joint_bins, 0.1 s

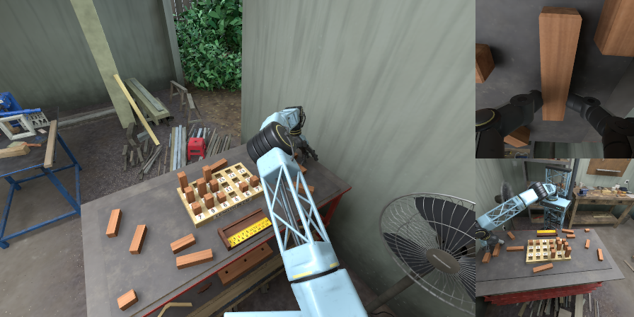R joints -15 72 -51 56 34 81 33, 866 -141 49, -28 -19 -94, 55 -84 1, 25, tips 0 -26 174, 30 108 169, 0 22 177, -30 108 169. Torso joints 492. Base. Camera 25 202 822, 76 -1 -65, -2 -100 0

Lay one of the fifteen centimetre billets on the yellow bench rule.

126 127 124 129 131 131 130 17 128 128 128 128 126 129 128 128 128 128 126 129 129 128 128 128
